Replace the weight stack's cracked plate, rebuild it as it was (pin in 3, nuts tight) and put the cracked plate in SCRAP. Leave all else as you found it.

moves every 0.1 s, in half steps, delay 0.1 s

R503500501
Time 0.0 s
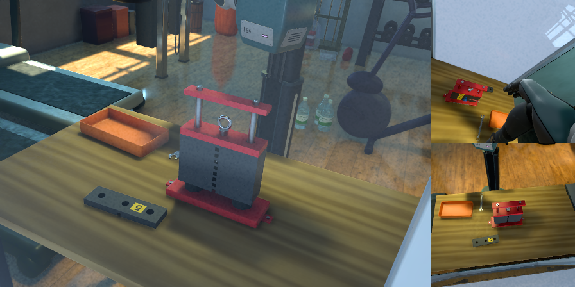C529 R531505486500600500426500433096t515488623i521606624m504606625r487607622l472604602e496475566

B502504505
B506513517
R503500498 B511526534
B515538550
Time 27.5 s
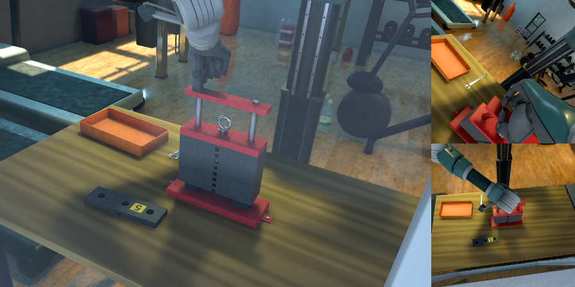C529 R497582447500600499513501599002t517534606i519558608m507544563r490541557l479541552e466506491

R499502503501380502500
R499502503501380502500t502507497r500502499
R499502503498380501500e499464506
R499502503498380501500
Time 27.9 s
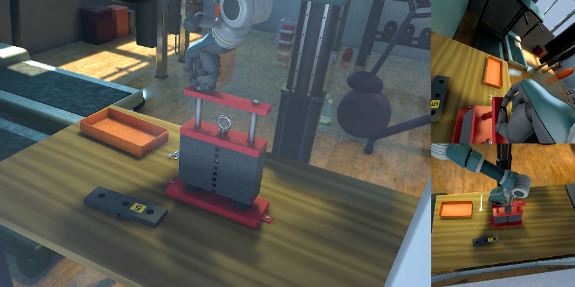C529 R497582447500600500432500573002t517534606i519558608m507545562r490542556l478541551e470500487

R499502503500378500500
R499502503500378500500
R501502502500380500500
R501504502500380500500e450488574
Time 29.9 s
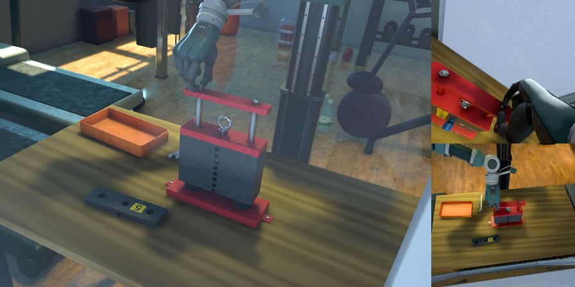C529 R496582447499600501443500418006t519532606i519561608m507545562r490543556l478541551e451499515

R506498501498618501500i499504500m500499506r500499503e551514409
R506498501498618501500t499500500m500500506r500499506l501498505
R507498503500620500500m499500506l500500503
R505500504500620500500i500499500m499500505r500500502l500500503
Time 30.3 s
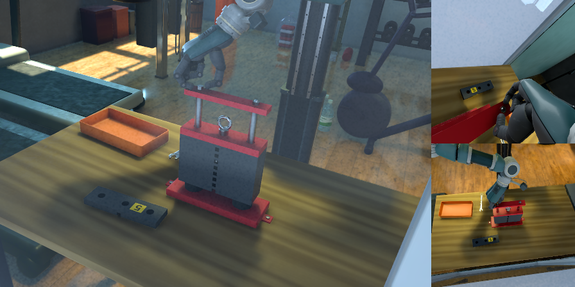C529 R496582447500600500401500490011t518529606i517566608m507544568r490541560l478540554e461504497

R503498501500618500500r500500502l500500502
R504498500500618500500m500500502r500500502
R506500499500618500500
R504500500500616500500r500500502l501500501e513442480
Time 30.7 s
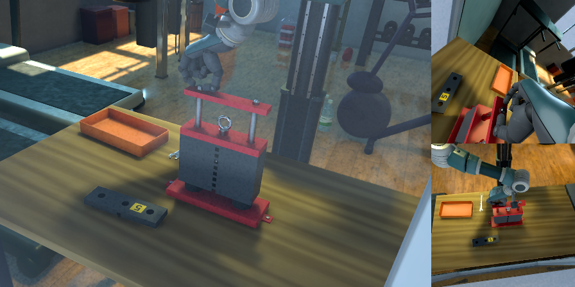C529 R497582447500600500429500570011t518528606i517566608m506544573r490541564l478540558e467513491

R503500501498616501500
R501492497497618502500r500499501e485470514
R501500502499618498500l500499501e471506532
R499498498499618498500
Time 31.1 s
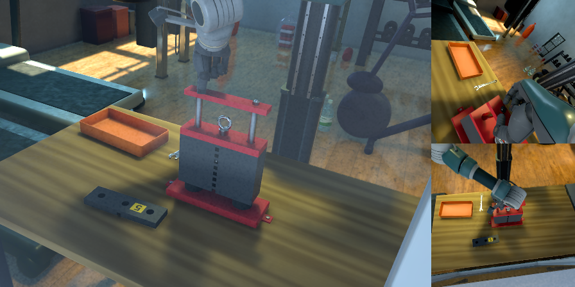C529 R497582447499600500507500600011t518528606i518565608m506544574r490541566l479540559e467506490

R500500500499616498500
R503500501498616501500
R503500501498618501500
R501498502497618499500
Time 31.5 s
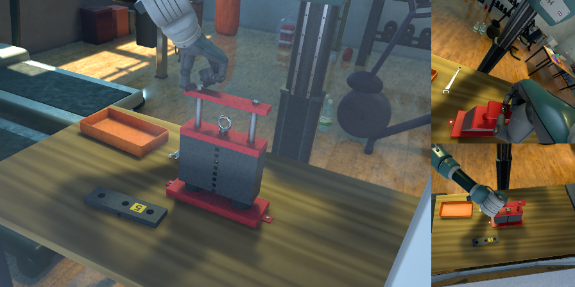C529 R497582447499600500580501559011t518528606i518565608m506544574r490540566l478539560e458508502

R501498502497618499500
R501498502498614501500
R503498501497600499500
R504500502497584499500
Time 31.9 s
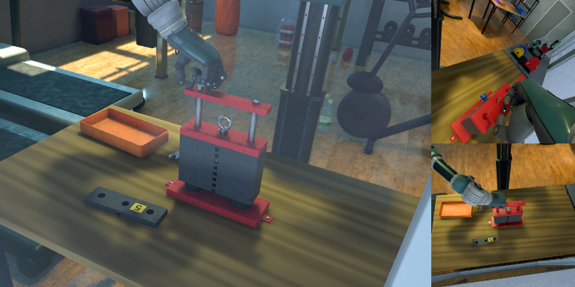C529 R496582447498600501597502477011t518528606i518566608m506544574r490540566l478539560e449507522

R504500502498574501500
R506498501498548501500
hold
hold
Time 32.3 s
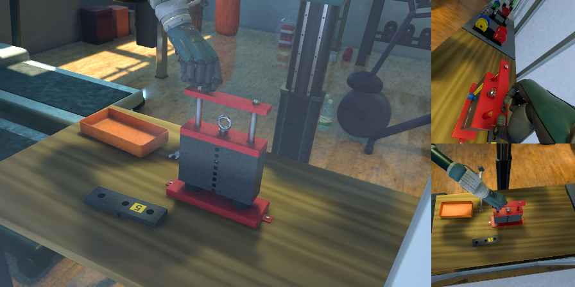C529 R496582447499600500573501432011t518528606i518565608m506544574r490540566l478539560e447502530

R503500501500500500500
Rt500502500i500498500
R504498502500498500500t500505500i501495500
R504498502500496500500
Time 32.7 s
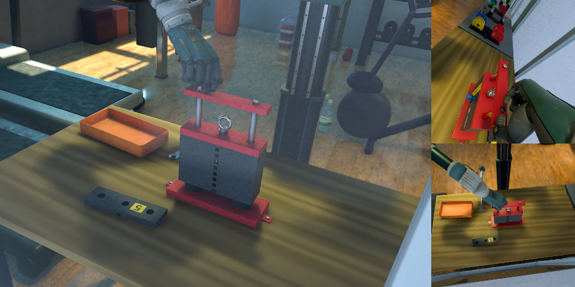C529 R496582446499600500573501431010t518529606i518565608m506544574r490540566l478539560e447502530

R503498501500494500500i501495500
R503500501500492500500t500502500i500495500
R503500501500490500500i500495500
R504500502500490500500t500502500i499500500
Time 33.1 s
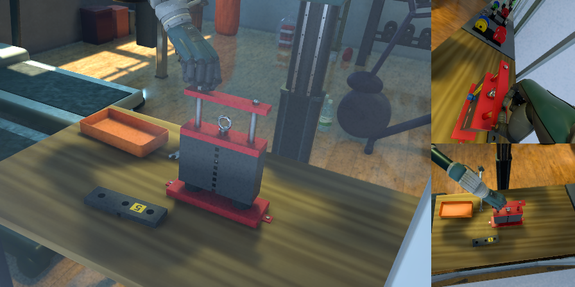C529 R496582446499600500575501434003t518533606i519560608m506544574r490540566l478539560e447502530

R504500502500488500500t500499499i500498498
R501500502500486500500t500502498i501495497m500500498r500500498l500501498
R503500501500480500500t501505497i502492496m500500497r500500497l501500497
R504498502500470500500m500500497r500500497l501501497
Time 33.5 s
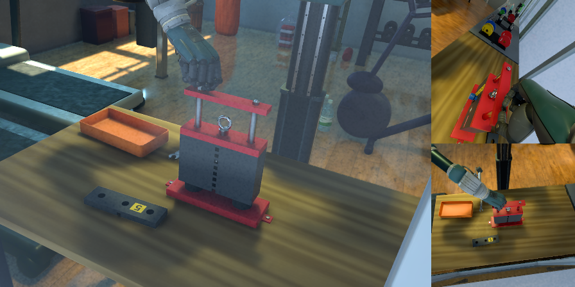C529 R496582446499600500581501441002t518534606i518559608m506544574r490540565l478539559e447504529

R502500503500450500500t500506497i501492496m500500497r500500497l501501497
R502500503501430502500i501491496m500500497r500500497
R502500503499408503500m500500497r500500497l500500498
R502500503500390500500t501506497m500500497r500500497l500500498
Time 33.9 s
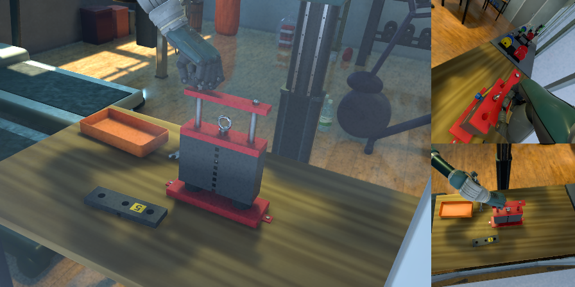C529 R497582446499600500596501473002t518534605i518558608m506544569r490540561l479540555e449507523

R502500503500380500500m500500497l500500498e541508403
R502500503501380502500m500500497r500501497l500501498
R502500503501380502500
R502500503501380502500m500501498l500501498
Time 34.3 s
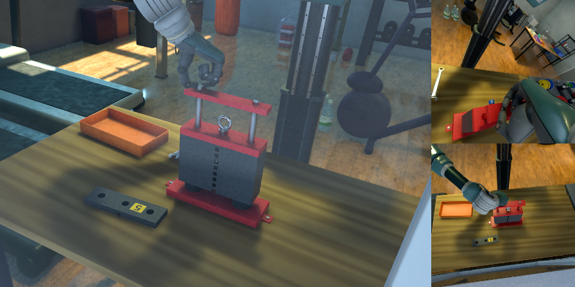C529 R497582447499600499585501553002t518534606i518558608m506544566r490540558l479540553e456509505

R500502504501380502500m500501498r499501499
R500502504501380502500e541480446
R502502503501380502500e541460453
R500502504500380500500r500502499l500501500e533456465
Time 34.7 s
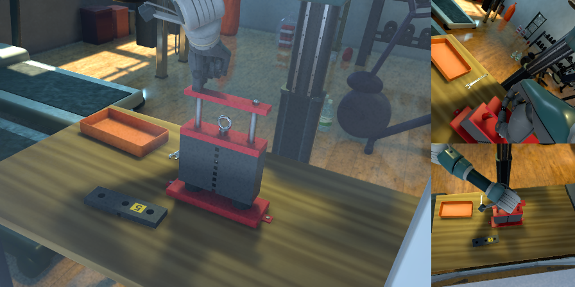C529 R497582447500600499512501599002t518534606i518558608m506545563r490541556l478541551e466507491

R500502504500380500500
R500502504501382502500
R499502503501382502500e499466506
R499502503500380500500
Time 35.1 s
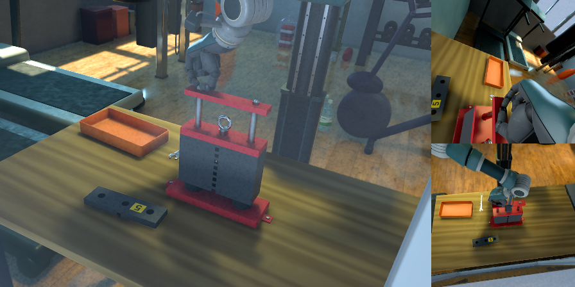C529 R497582447500600500431500573002t518534606i518558608m506545563r490543556l478542551e470499487

R499502503500380500500e475476532
R499502503500380500500
R501502502502382499500
R502504503502380499500e444496580
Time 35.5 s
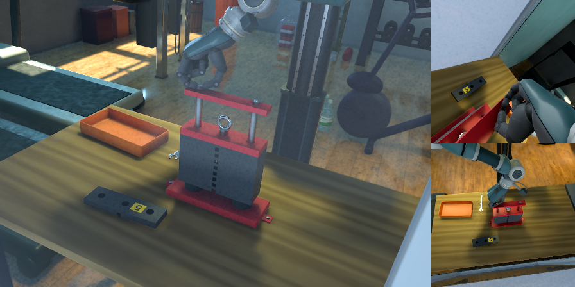C529 R496581447499600500402499482002t518534606i518558608m506545563r490543556l478542551e464490496

R504504502500380500500e432520602
R504504502499380498500e432530621
R504502502499380498500
R505502504499384498500
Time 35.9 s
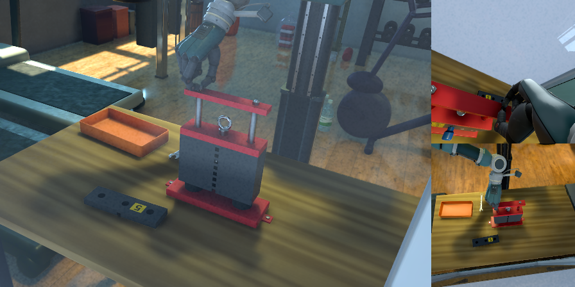C529 R496582447499600501442500419002t519534606i518558608m506545563r490543556l478542551e453493512

R505502504499424498500
R505500504499470498500
hold
hold
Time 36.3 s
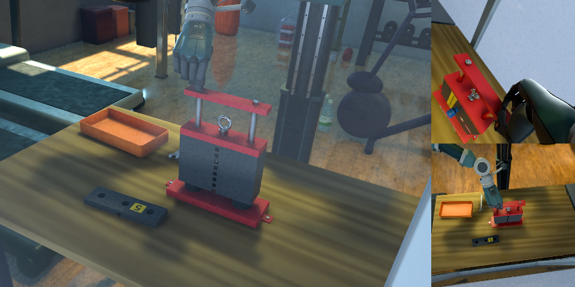C529 R496582447498600500494500400002t519534606i518558608m506545563r490543556l478542551e450491525

R506502506499506498500t499505498i501493496
R506502506499512498500t500502499i501497498
R506502506501526497500t500499500i501500500e494532501
R505502504501544497500t501498500i500501500e494550494
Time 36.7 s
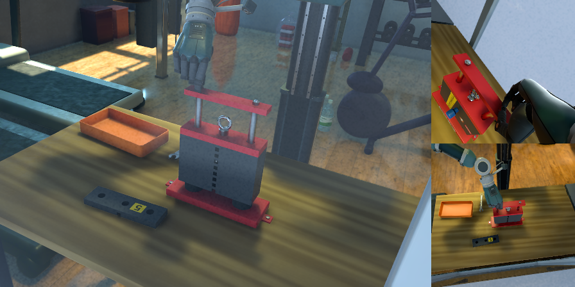C529 R496582447498600500491500400002t518535605i518559608m506545563r490543556l478542551e449492525

R503502505501576497500t501497501i500502500
R505500504499604498500t500497501i499502500
R507500500498616501500t500495501i499505499m500500501r500499501l500500501
R507500500500620500500t499497500i499505499m500499505r500498504l501498503e546522400
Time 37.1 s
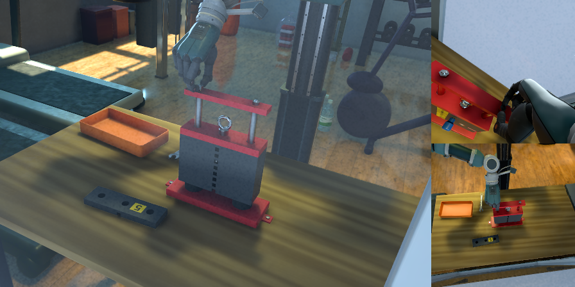C529 R496582448499600501443500418006t519532606i518562609m506545563r490543556l478542551e451501516

R506498501500620500500t499498500m500498507r500499503l501498506
R504498502500620500500i500501500m500499507r500499506l500499503
R505500504500620500500m500500506l501498503
R507500503500620500500r500500504l501498503
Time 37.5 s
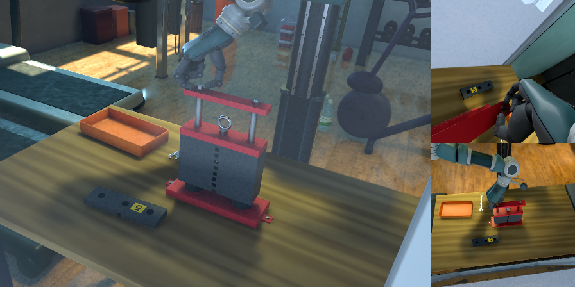C529 R497582447500600500401500490011t518528606i517566608m506543570r490541560l478540556e460507498

R506498501500618500500r500500502
R504498500500618500500m500500501r500500502
R504498500500618500500m500500501l500501501e524434466
R504500500500616500500r500500501
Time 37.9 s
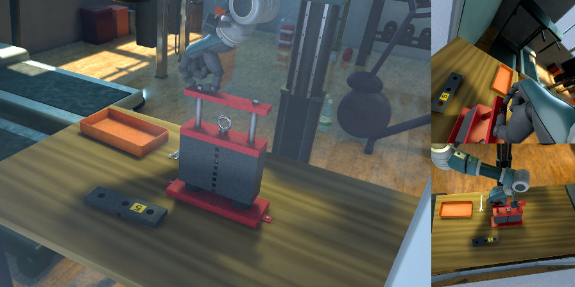C529 R497582447500600500429500570011t518528606i518566608m506543573r490541564l479538558e466516491

R502494496498618501500r500499501
R501502502499618498500l500500501
R497498499500618500500e475480525
R500498500500618500500
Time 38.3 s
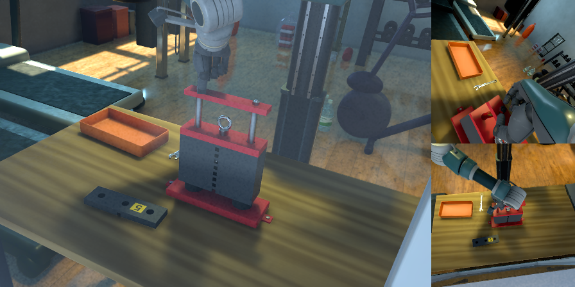C529 R497582447500600500518500598011t518528606i518566608m506543574r490540566l479539559e465507492

R503496498498616501500
R503500501497616499500
R500500500497618499500
R501498502498618501500
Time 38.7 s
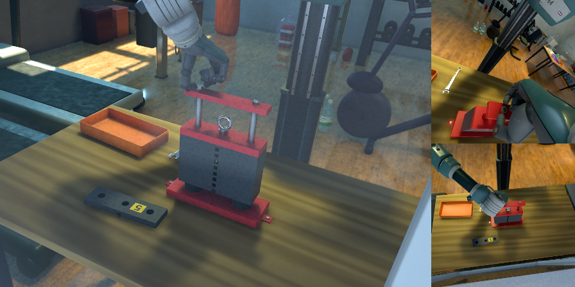C529 R497582447499600500580501559011t518528606i518566608m506543574r490540566l478539560e458507502

R501498502498618501500
R503498501497614499500
R503498501497600499500
R504498502497584499500
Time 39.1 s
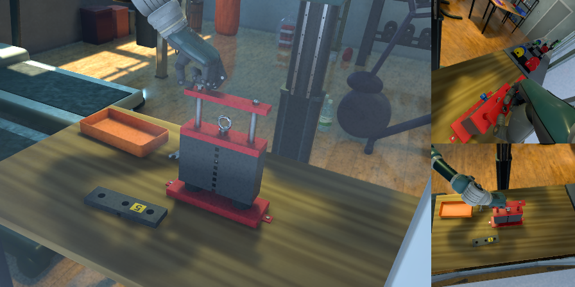C529 R496582447499600501597501477011t518528606i518566608m506543574r490540566l478539560e449505521

R503500501498574501500
R504498500498548501500
R506498501
hold
